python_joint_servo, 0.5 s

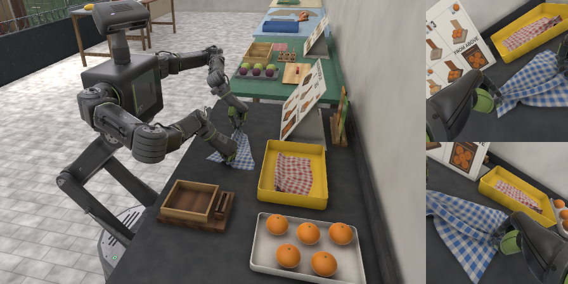R joints 87 29 -104 119 -139 68 -79, 441 -6 13, -2 21 -98, 100 9 0, 0, tips 16 39 123, 17 54 124, 6 44 63, -10 43 56, -22 42 51. L joints 85 62 -92 134 47 -72 88, 425 182 60, 2 -17 -98, -99 -11 0, 0, tips 16 -37 123, 17 -50 123, 7 -45 63, -10 -43 56, -22 -42 51. Torso joints 327. Base. Camera 753 -1001 711, -30 81 -51, 94 34 -2
right.servo_j([1.517, 0.512, -1.806, 2.072, -2.427, 1.190, -1.376])
right.gripper.move(0.000)
right.move_thumb(0.016, 0.039, 0.123)
right.move_index(0.017, 0.054, 0.124)
right.move_middle(0.006, 0.044, 0.063)
right.move_ring(-0.010, 0.043, 0.056)
right.move_little(-0.022, 0.042, 0.051)
left.servo_j([1.485, 1.083, -1.614, 2.335, 0.828, -1.261, 1.540])
left.gripper.move(0.000)
left.move_thumb(0.016, -0.037, 0.123)
left.move_index(0.017, -0.050, 0.123)
left.move_middle(0.007, -0.045, 0.063)
left.move_ring(-0.010, -0.043, 0.056)
left.move_little(-0.022, -0.042, 0.051)
torso.move(0.327)
base.move(0.000, 0.000, 0.000)

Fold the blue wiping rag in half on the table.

right.servo_j([1.565, 0.519, -1.774, 2.093, -2.358, 1.216, -1.396])
right.move_thumb(0.015, 0.043, 0.122)
right.move_index(0.017, 0.049, 0.123)
right.move_middle(0.006, 0.044, 0.064)
left.servo_j([1.493, 1.085, -1.607, 2.338, 0.840, -1.267, 1.536])
left.move_thumb(0.017, -0.051, 0.118)
left.move_index(0.019, -0.040, 0.119)
left.move_middle(0.007, -0.044, 0.063)
left.move_little(-0.021, -0.042, 0.051)
